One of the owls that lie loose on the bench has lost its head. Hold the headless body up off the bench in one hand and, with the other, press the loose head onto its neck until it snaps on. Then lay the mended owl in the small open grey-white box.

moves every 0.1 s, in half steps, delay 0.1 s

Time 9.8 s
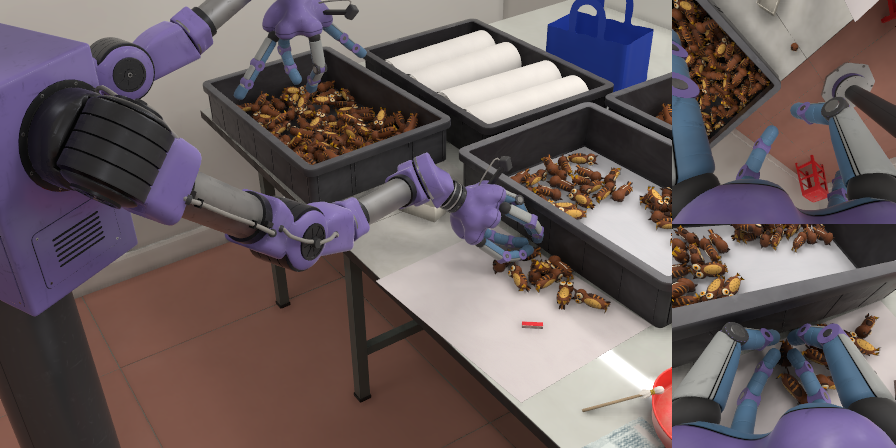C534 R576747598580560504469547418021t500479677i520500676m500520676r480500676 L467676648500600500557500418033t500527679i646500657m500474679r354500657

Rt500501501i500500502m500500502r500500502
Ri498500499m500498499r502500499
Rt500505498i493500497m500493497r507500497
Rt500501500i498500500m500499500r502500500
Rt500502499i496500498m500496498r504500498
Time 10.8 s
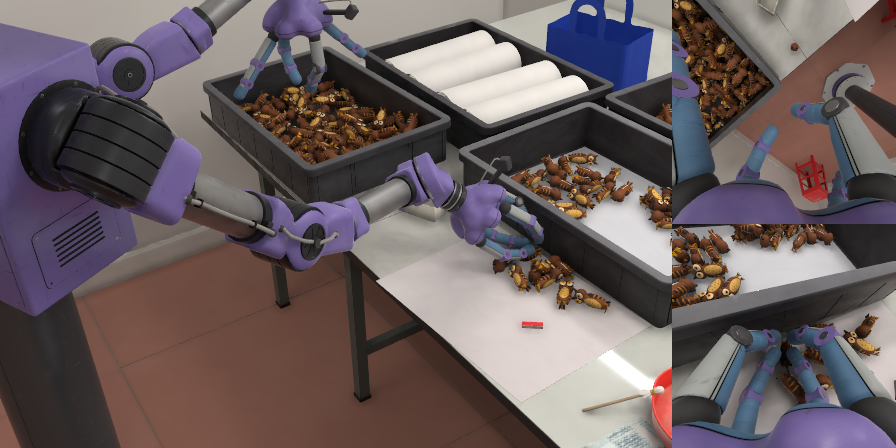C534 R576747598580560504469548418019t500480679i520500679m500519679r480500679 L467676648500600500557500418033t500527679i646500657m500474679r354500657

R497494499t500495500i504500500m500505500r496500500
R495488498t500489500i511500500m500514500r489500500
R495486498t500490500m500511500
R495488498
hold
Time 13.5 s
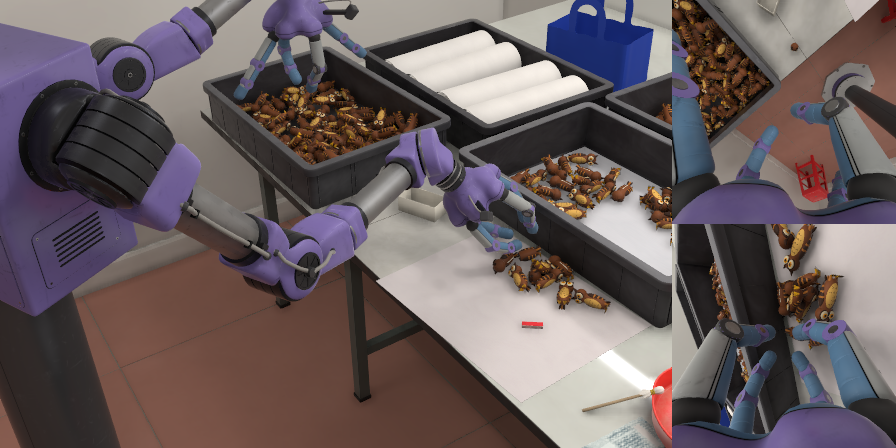C534 R569737593570571506446547570042t500469679i531500679m500531679r469500679 L467676648500600500557500418033t500527679i646500657m500474679r354500657

R500500500566566506500
R502500499565568504500
R500500500565568504500
R500500500566566506500
R500500500566566506500
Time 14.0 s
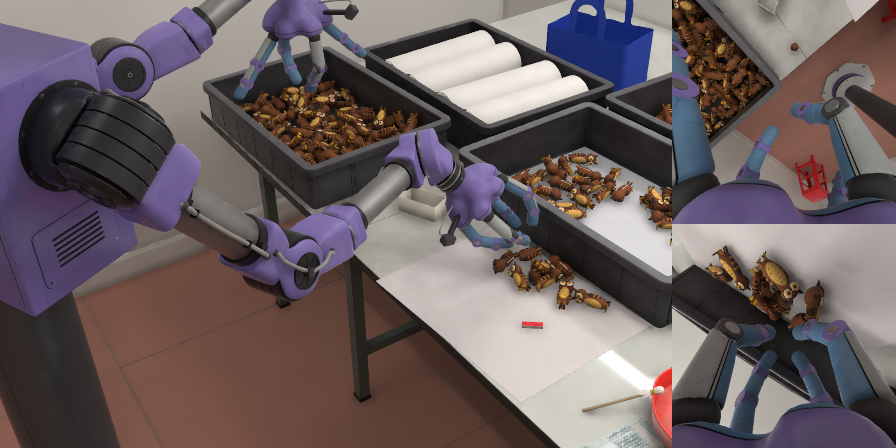C534 R569737593570571506502489599042t500469679i531500679m500531679r469500679 L467676648500600500557500418033t500527679i646500657m500474679r354500657

R500498500557558505500
R498498501542544504500
R503506501526528501500
R505520502
R508528504503502501500
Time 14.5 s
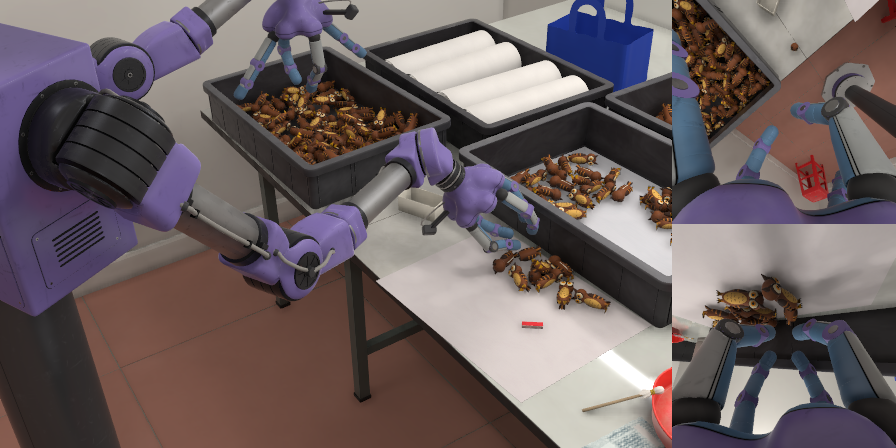C534 R570738593570571506541453578042t500469679i531500679m500531679r469500679 L467676648500600500557500418033t500527679i646500657m500474679r354500657

R510528505
R515524505
R515520507
R510514505
R503506503
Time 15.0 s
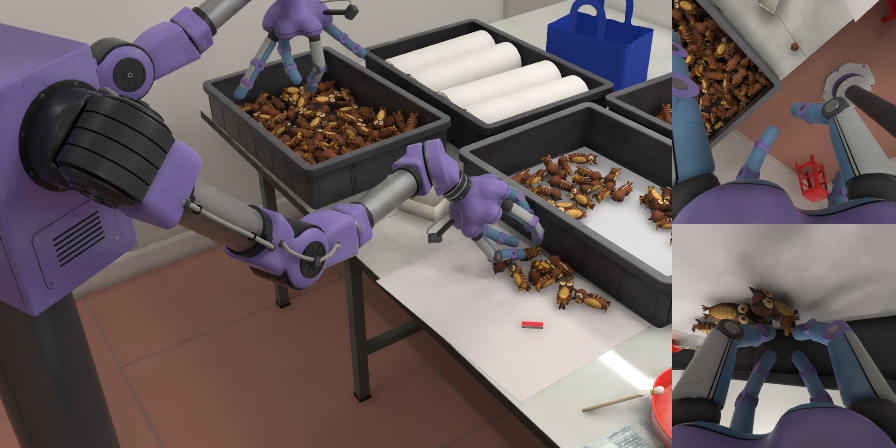C534 R573745595570572506542453578042t500469679i531500679m500531679r469500679 L467676648500600500557500418033t500527679i646500657m500474679r354500657

hold
hold
hold
R505508502500498500500
R510514505
R512516504
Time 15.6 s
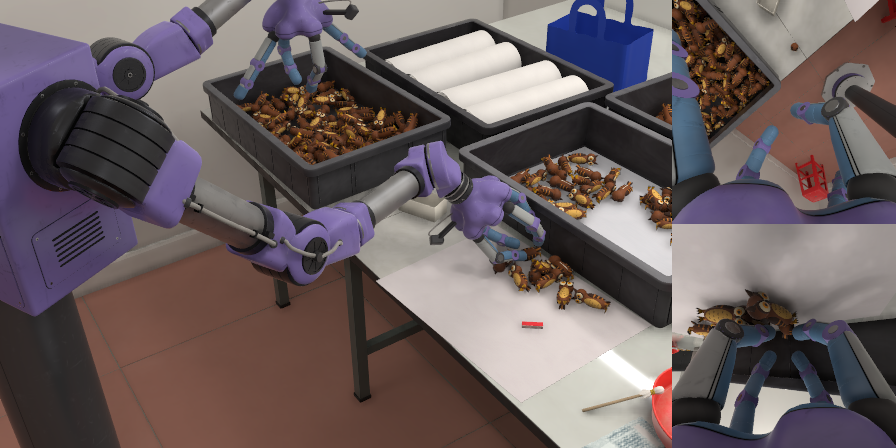C534 R574746595570572507541453578042t500469679i531500679m500531679r469500679 L467676648500600500557500418033t500527679i646500657m500474679r354500657

R508512504500498500500
R505512502
R504512501
R503506501
hold
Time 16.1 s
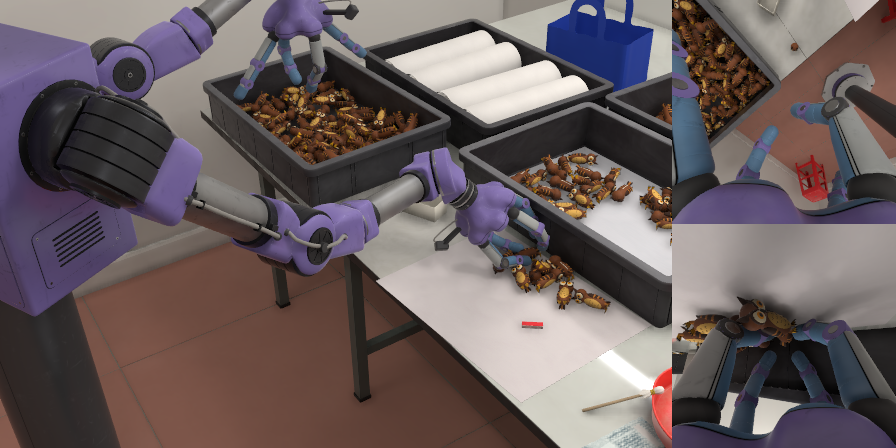C534 R576750596570571507540453579042t500469679i530500679m500531679r469500679 L467676648500600500557500418033t500527679i646500657m500474679r354500657

hold
hold
Rt500505500i495500500m500495500r506500500
hold
Rt500505500i495500500m500495500r506500500
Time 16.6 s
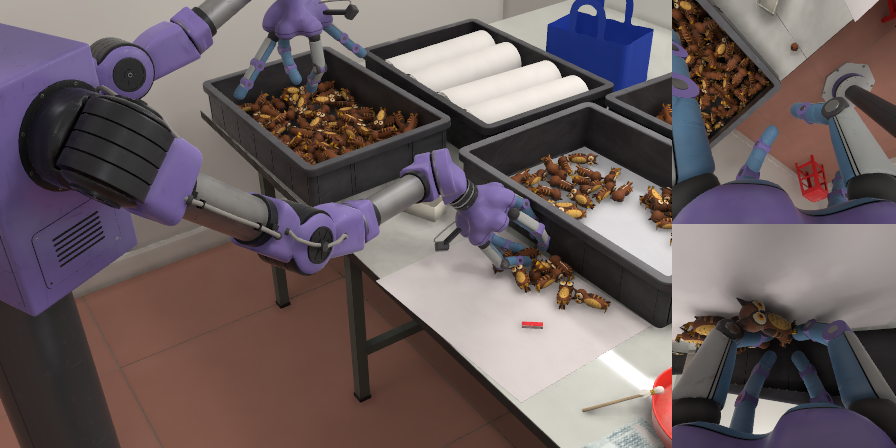C534 R576750596570572507540453578037t500472679i528500679m500529679r472500679 L467676648500600500557500418033t500527679i646500657m500474679r354500657

Rt500501499i499500499m500499499r502500499
Rt500503498i495499497m500496498r505500497
Rt500505497i493499496m500494497r507500496
Rt500504498r505500497
Ri496499499
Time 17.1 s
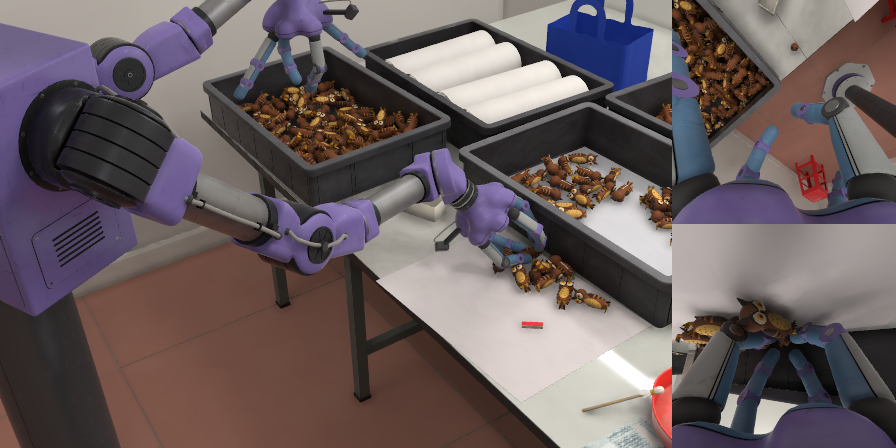C534 R576750596570572507540453578026t500476678i523501677m500522677r480500676 L467676648500600500557500418033t500527679i646500657m500474679r354500657

Rr501500500
Rt500503499
Ri498497499
R500498500r501500500
R497492499t500503499i497497499m500499500
